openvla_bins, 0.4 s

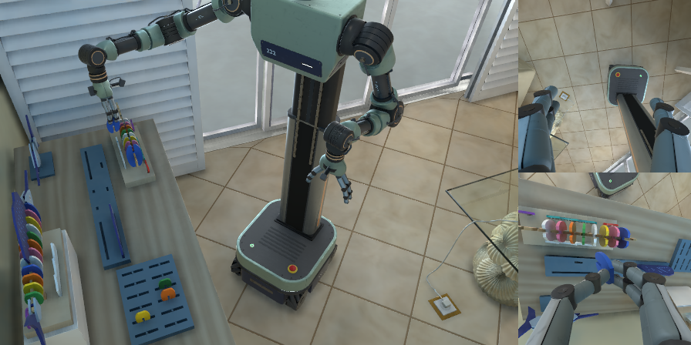R -539 -202 1696, 8 81 58, 53 45 -71, 0, tips 0 -1 142, 12 16 148, -12 16 148. L 234 53 1569, -2 70 72, -83 -42 38, 126, tips 0 75 145, 12 -74 147, -12 -74 147. Base. Camera 1375, 3 -70 -72

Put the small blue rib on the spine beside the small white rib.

129 128 128 128 128 128 0 128 128 128 128 119 123 128 119 124 128 128 128 128 128 128 255 128 128 128 128 128 128 128 128 128 111 105 98
